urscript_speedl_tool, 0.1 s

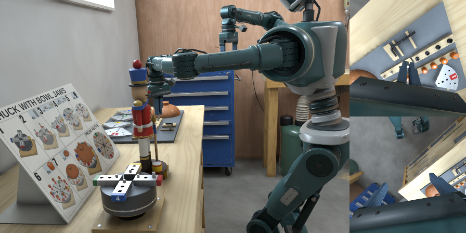R 255 119 1455, 0 100 0, -59 0 -81, 110. L -89 315 1256, -1 100 0, -78 -1 -62, 6. Base. Camera 403, -1 26 97, 100 6 0

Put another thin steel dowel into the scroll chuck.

speedl(in_tool([0.000, 0.000, 0.000, 0.00, 0.00, 0.00]), a=5) # right
rq_move(0) # right
speedl(in_tool([0.218, 0.086, -0.028, 0.03, 0.02, -0.04]), a=5) # left
rq_move(254) # left
set_base([0.000, 0.000, 0.00])
